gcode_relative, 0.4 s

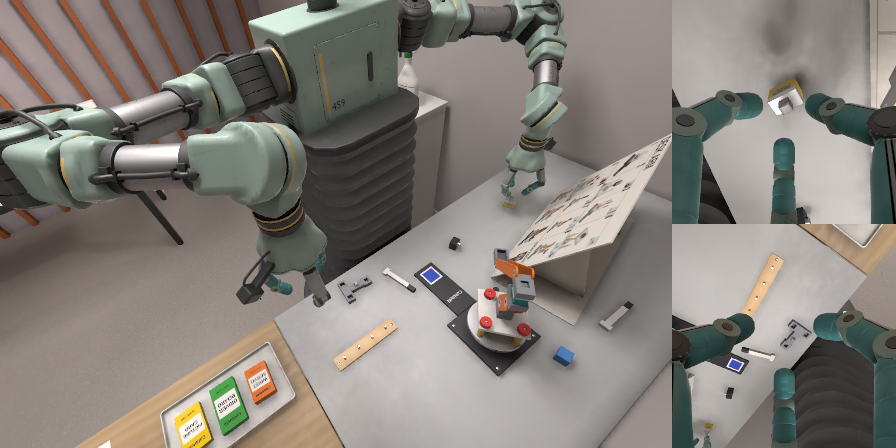R 399 -323 315, 0 0 -100, -100 0 0, 50, tips 0 -33 146, 29 16 146, -29 17 146. L 350 374 69, 0 0 -100, 91 41 0, 37, tips 0 27 146, 23 -13 147, -23 -13 146. Base. Camera 675 -383 725, -63 30 -72, 56 82 -14

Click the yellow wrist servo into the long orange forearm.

T1 G91 G1 X0.4 Y-0.3 Z-0.2 A0.0 B0.0 C0.0 S50.2
T2 G91 G1 X2.8 Y-1.3 Z-30.6 A0.1 B-0.5 C0.0 S30.6
T2 M100 (thumb) 0.0 -4.2 -0.1
T2 M100 (index) -5.1 2.8 0.6
T2 M100 (middle) 4.3 2.2 -0.1
